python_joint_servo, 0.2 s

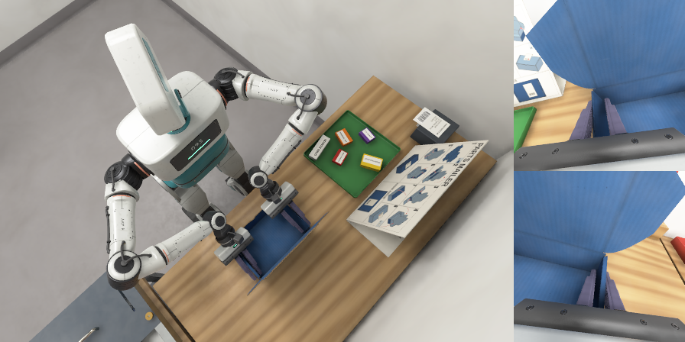R joints 108 32 -124 123 -142 75 104, 540 -161 31, 75 -11 -65, -2 -99 15, 17. L joints 105 22 -118 117 -140 77 105, 552 80 50, 79 4 -62, -4 -99 -11, 26. Torso joints 286. Base. Camera 655 -132 1212, -30 20 -93, 72 69 -8
right.servo_j([1.882, 0.567, -2.170, 2.152, -2.476, 1.314, 1.816])
right.gripper.move(0.017)
left.servo_j([1.833, 0.386, -2.051, 2.050, -2.450, 1.353, 1.829])
left.gripper.move(0.026)
torso.move(0.286)
base.move(0.000, 0.000, 0.000)

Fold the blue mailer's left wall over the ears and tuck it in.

right.servo_j([1.856, 0.549, -2.191, 2.155, -2.541, 1.345, 1.858])
right.gripper.move(0.016)
left.servo_j([1.834, 0.376, -2.066, 2.037, -2.439, 1.363, 1.796])
left.gripper.move(0.018)
